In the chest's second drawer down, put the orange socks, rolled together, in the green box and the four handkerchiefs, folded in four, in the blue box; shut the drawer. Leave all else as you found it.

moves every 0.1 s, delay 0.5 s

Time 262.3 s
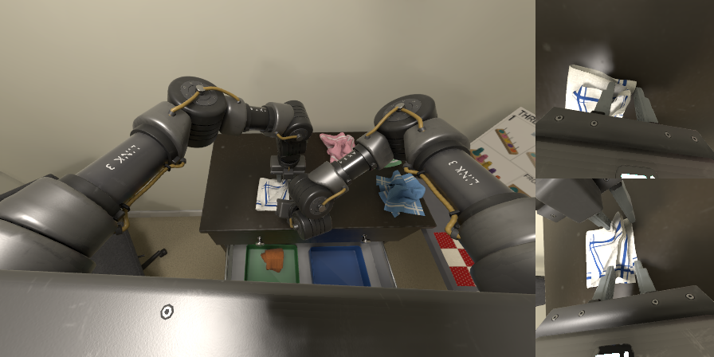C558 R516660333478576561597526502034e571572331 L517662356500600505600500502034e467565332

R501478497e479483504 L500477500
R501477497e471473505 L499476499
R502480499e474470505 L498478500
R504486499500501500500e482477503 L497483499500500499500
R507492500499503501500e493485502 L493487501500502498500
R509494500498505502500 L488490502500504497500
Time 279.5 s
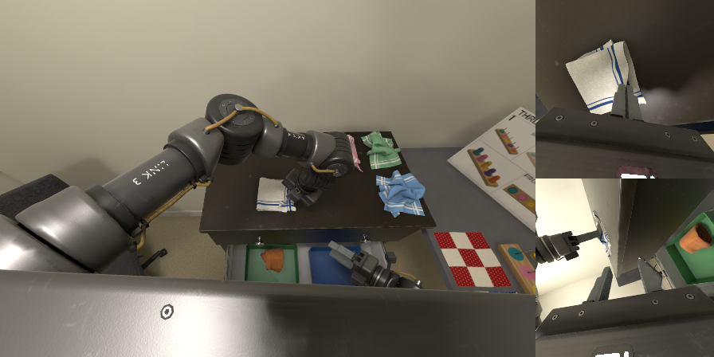C558 R550662295430535562526594477046e647600245 L521660338476595522576532444002e484568323

hold
hold
L500499500500500500514
hold
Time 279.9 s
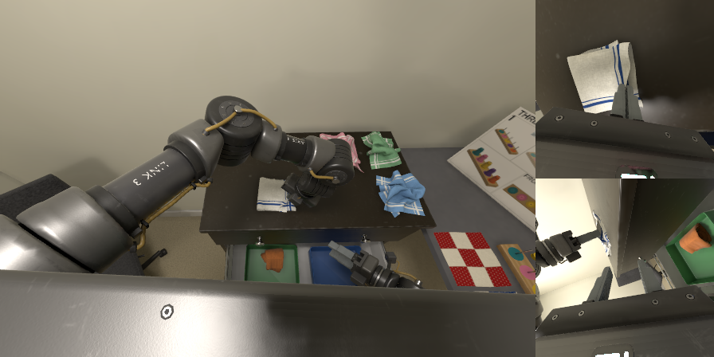C558 R550662295430535562526594477046e647600245 L521660338478593529583534455002e484569324

hold
hold
hold
hold
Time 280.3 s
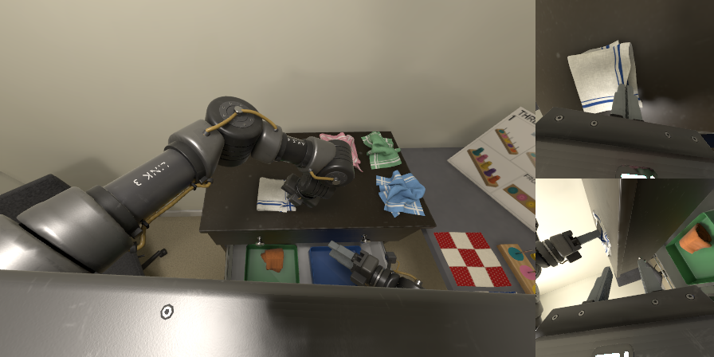C558 R550662295430535562526594477046e647600245 L521660338478593530583534455002e484569323

hold
L499498500
L499496500e501493501
L499493500e500490502
L500493499500500499497e501491502
L498493500499501499500e497491504
L496494502497503498496e492489507
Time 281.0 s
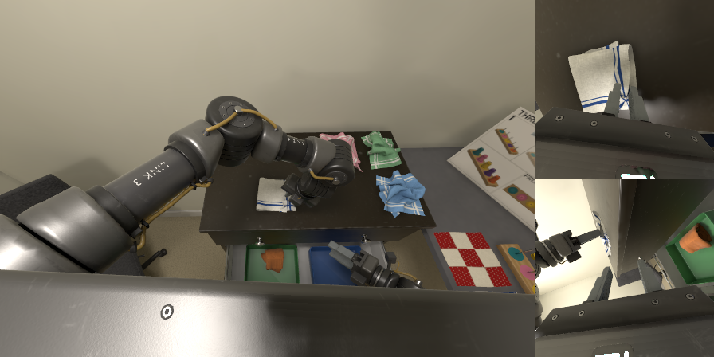C558 R550662295430535562526594477046e647600245 L521660338478593530583534455016e484568323

L493495504493505497500e482485512
L491496505491506495500e476483515
L488497506488508493500e467485518
L487496506487509493497
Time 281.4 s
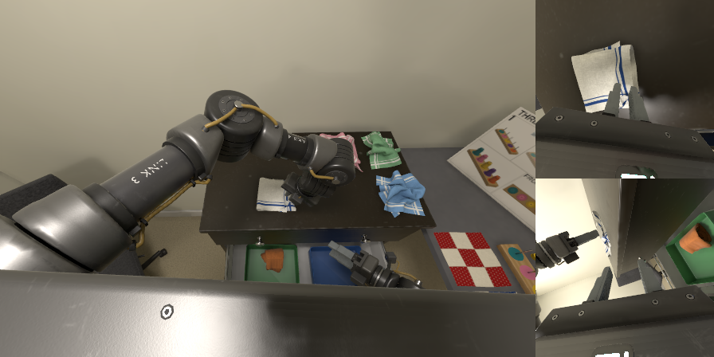C558 R550662295430535562526594477046e647600245 L521657338479593530583533455013e484565324

L487496507487510492500
L488496506487509492495
L490497505489507494500
L492498504491506495500
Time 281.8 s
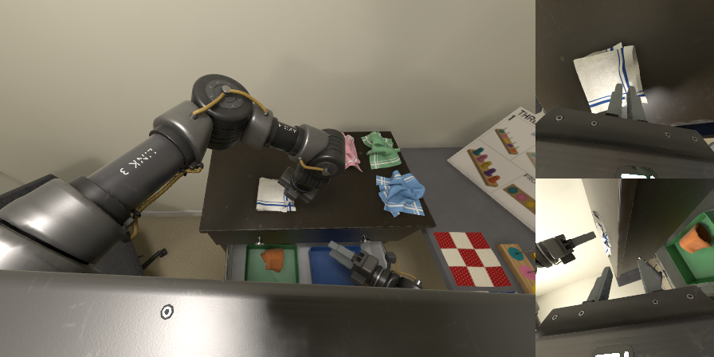C558 R550662295430535562526594477046e647600245 L517656340486597520580523445010e475559330

L496499502495504497500
hold
hold
hold
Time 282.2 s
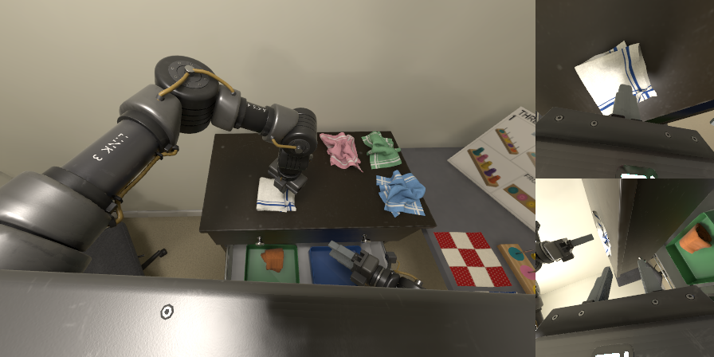C558 R550662295430535562526594477046e648600245 L513654342498600505574505433000e461557335

L500500499497500497510
L500501498493500494511
L500501497490499490500
R499500500 L501501495488500487517
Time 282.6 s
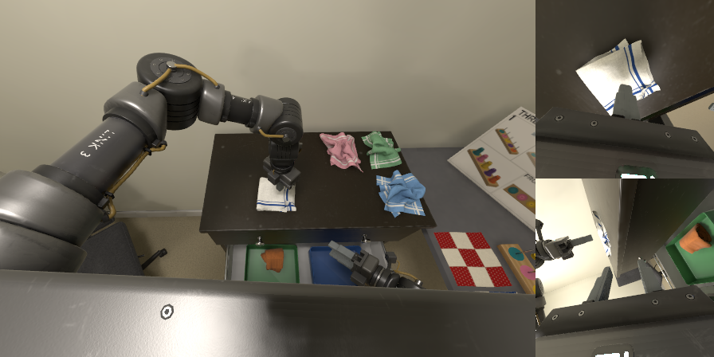C558 R550662295430535562526594477046e648600245 L512654343501600500572500431000e458557335

L501501494486500486500
L502501494485500485506
L502501495486500485500
L501501495487500486506
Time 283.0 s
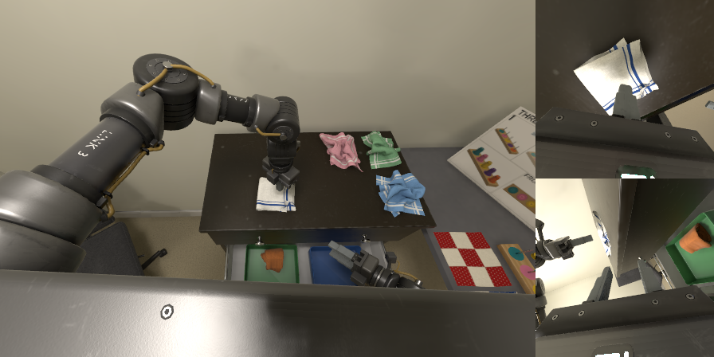C558 R550662295430535562526594477046e647600245 L512654342508599492572489431011e452558336

L500502495489500489500
L501503495492499492500
L502505496496499496500
L502508495498500498500
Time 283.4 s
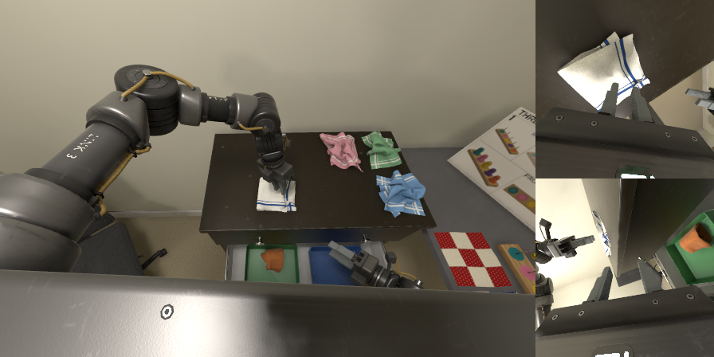C558 R550662295430535562526594477046e648600245 L513654340527593474567462436023e441564337

L504511494
L506513494
L506511494
L506506494
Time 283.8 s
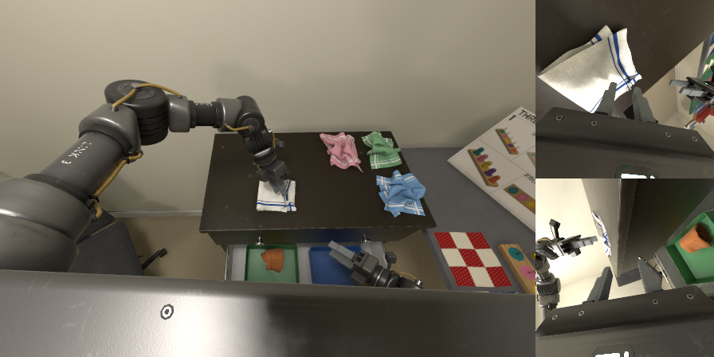C558 R550662295430535562526594477046e648600245 L513655338538585464562448442029e437570336

L506502494
L506501493
L506500493
L506500493
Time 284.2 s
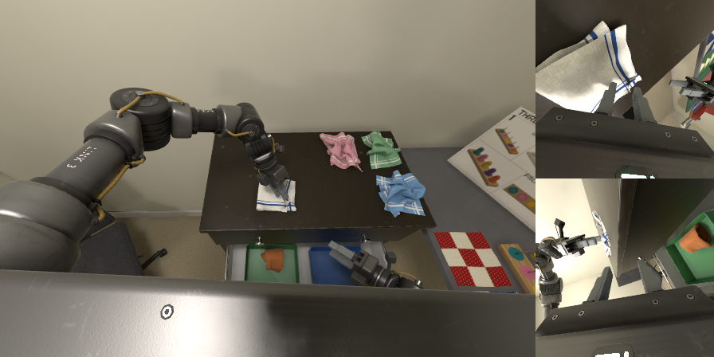C558 R550662295430535562526594477046e647600245 L515660336538585463561447442029e438573335

L506500494
L506500494
L506500494
L506500493
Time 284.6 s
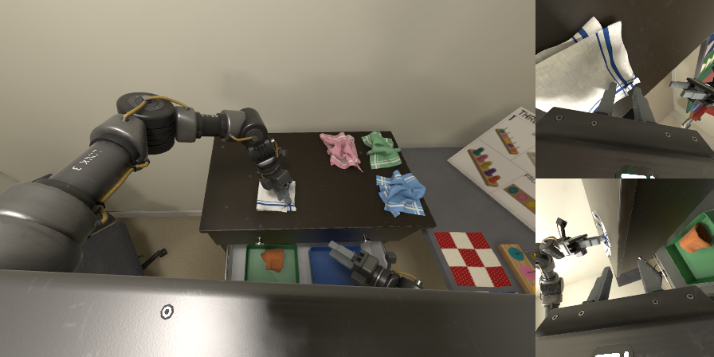C558 R550662295430535562526594477046e647600245 L517661334538585463561447441029e440574335

L506500493
L506500494
L506501494
L506501493
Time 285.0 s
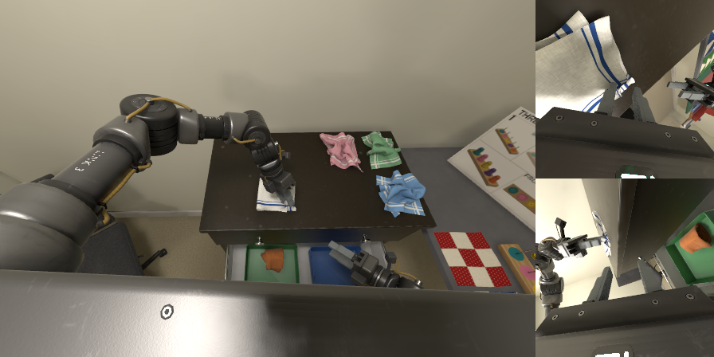C558 R550662295430535562526594477046e647600245 L520661331538585463561447442029e441575334

L507500492
L507500493
L506501494
L505500495
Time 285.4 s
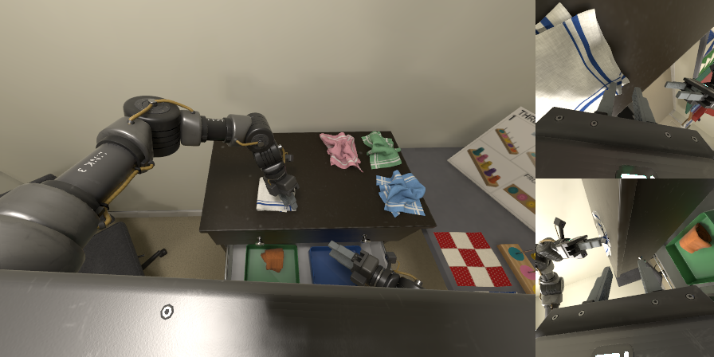C558 R550662295430535562526594477046e647600245 L522661329538585463561447442029e443576334

L504497495
L503492497
L501485498
L500479499
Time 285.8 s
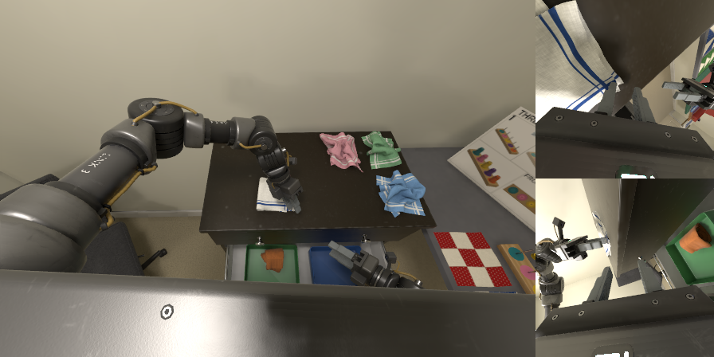C558 R550662295430535562526594477046e647600245 L525661326538585463561447442029e444577334

L496478502500499501500
L490481505500499501503
L479482511501498502500
L469483516502497502500
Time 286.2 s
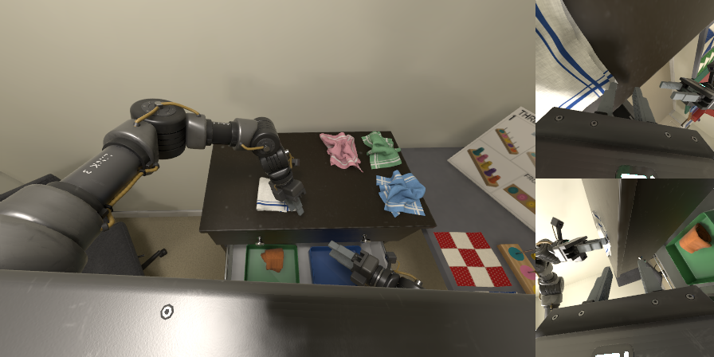C558 R550662295430535562526594477046e647600245 L526659325538585463561447442029e444575334

L459483521503496503500
L454484524503495504500
L453485525503495504500
L455487523503496504500
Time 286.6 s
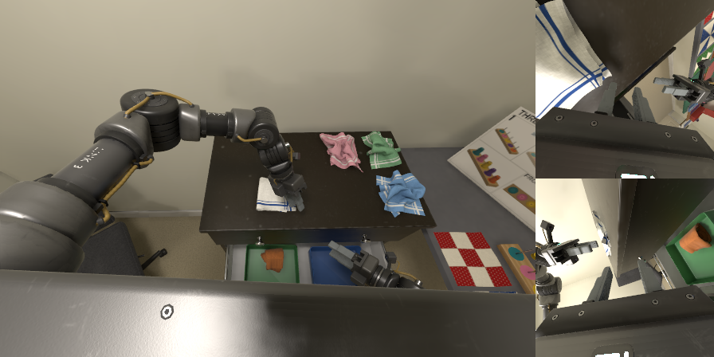C558 R550662295430535562526594477046e647600245 L522650326538586465563448442029e439570336

L462489519502497503500
L470491515502497503503
L482494509
hold
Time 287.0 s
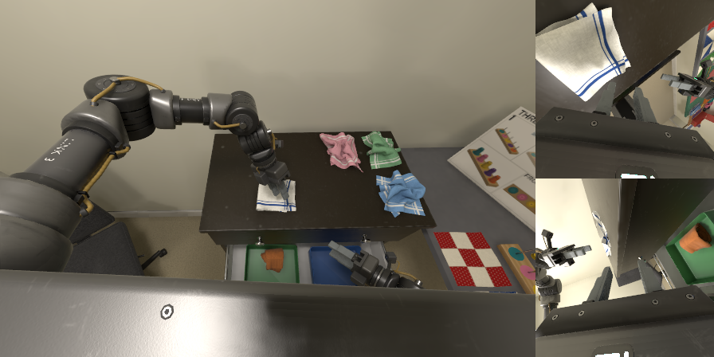C558 R550662295430535562526594477046e648600245 L508644334536588470568453444032e425563336

hold
hold
hold
hold
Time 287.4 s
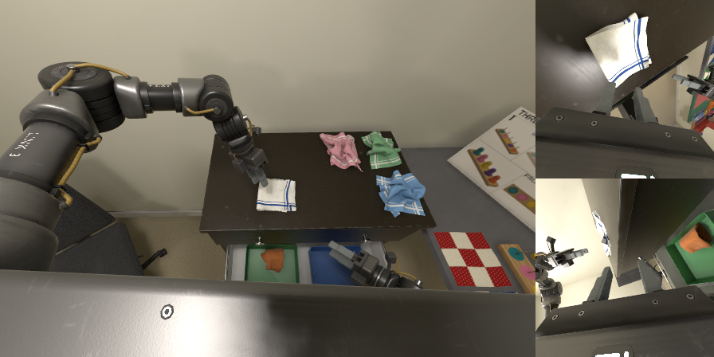C558 R550662295430535562526594477046e648600245 L494640341534591475573458446034e416558335

hold
R497496504499500498500 L493499502500498499500e491497498
R494492508496500496500 L485498504500496499500
R490488512494500493500 L476497507499495499500
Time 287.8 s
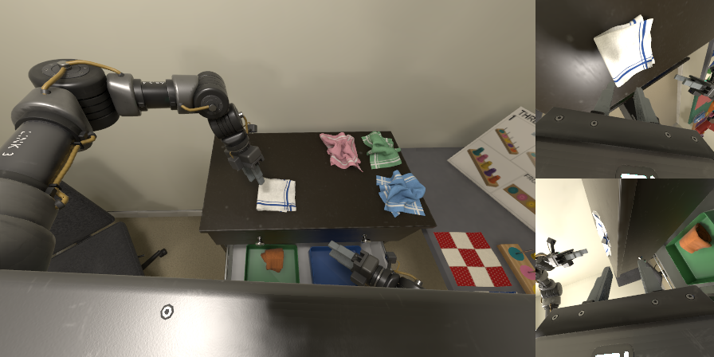C558 R550662295430535562526594477046e647600245 L493640342533591475573458446035e416558335

R488485514493500492500 L471496508499494499500
R486483517492500491500 L467496510499493499500
R486482518491500490503 L466495510499492498500
R485481519490500489500 L465495510499492498500
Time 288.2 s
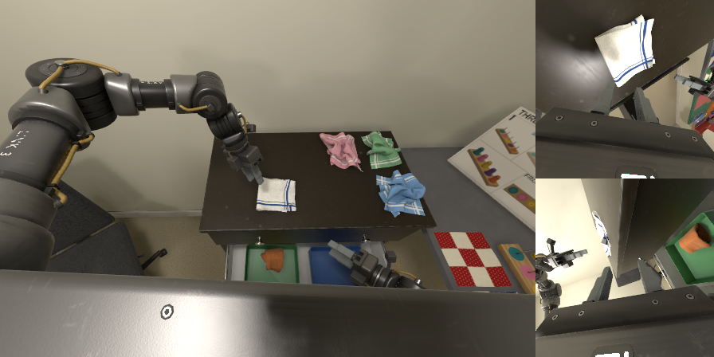C558 R549661297431538562528593475046e647599246 L490639342535591476574458448035e412557335

R484482519489500489500 L465495509499492498500
R483484519489500489500 L466496509499493499500
R483487519489500488500 L468496509499494499500
R483491518489500488500e471472587 L473496508500495499500
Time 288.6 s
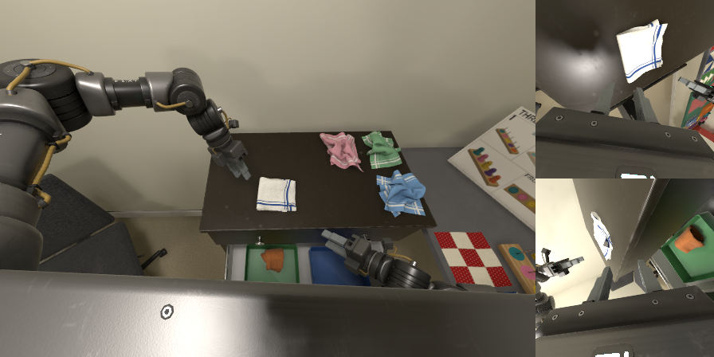C558 R544654303436552557539585466046e648598253 L478638346538590478578456455035e401556331

R485495519490500489500e459461593 L478497506500495499500
R485499518492497488500e450455591 L483498504500496499500
R484502518493493487500 L486498503499497499500
R481504518493490486500 L488497503
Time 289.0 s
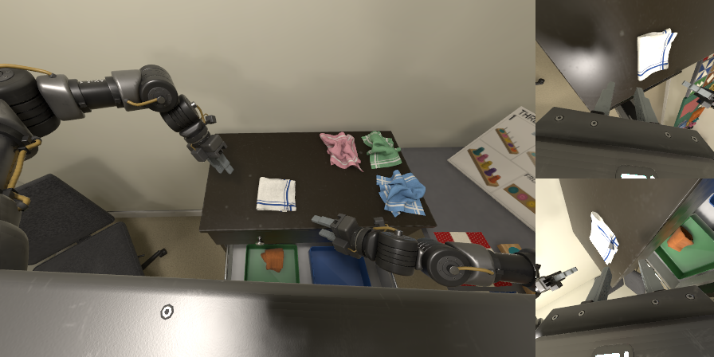C558 R537648310445569548551573454049e643595275 L465636349542589481581453464035e390555325

R479505519493489486500 L488498503500498500500
R477504519493489485500 L488498502500498500500
R476504519493488484500 L489498502500498499500
R474504519493488484500 L489498502500498499500
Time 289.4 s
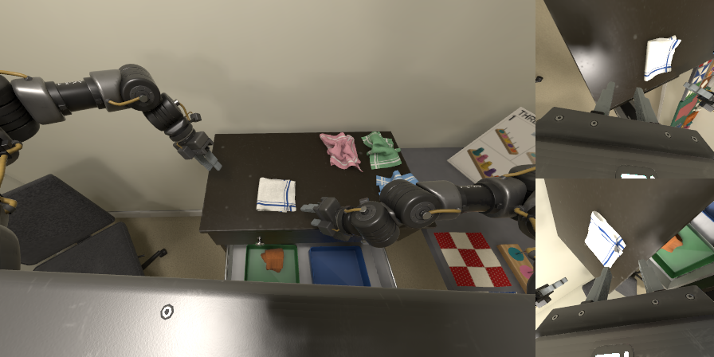C558 R530647317455581539563559450049e625580308 L457635351545588483582452469035e384555321

R474504520493488485500 L489498502500498499500
R473504520493488485500 L491498502
R474504519493488485500e441483512 L492498502499498500500
R475504518494488486500e439481508 L492498501
